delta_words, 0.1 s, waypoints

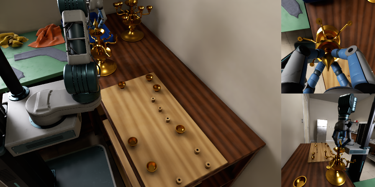R -238 560 1041, 0 100 0, 89 0 -45, 31, tips 0 -25 156, 25 0 157, 0 25 157, -25 0 157. Base. Camera 853, -1 72 69, 100 1 0

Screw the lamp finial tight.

R left 1 tipaway 0 open 8t500496500i505500500m500505500r496500500 B500500501
